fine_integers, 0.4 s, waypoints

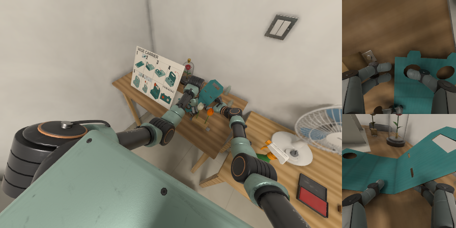R 734 62 23, 58 69 -44, 81 -55 19, 61, tips 0 -41 145, 12 38 147, -12 37 146. L 608 154 9, 0 0 -100, 61 79 0, 29, tips 0 24 129, 12 -22 131, -12 -22 131. Base. Head 29 54. Camera 118 35 638, 51 28 -81, 48 -88 0
73437,6173,2256,-20636,-12500,-14178,6105,0,-4093,14544,1152,3759,14655,-1151,3685,14646,60776,15406,942,10140,29715,40,2905,0,2381,12920,1152,-2218,13082,-1152,-2249,13055,0,0,0,5036,9401

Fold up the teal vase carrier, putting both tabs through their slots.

73458,6262,2081,-20660,-12530,-14182,6086,0,-3970,14585,1152,3674,14653,-1152,3641,14680,60776,15406,142,10132,29715,48,2904,0,2310,12994,1152,-2230,13073,-1151,-2235,13029,8,26,0,5036,9401
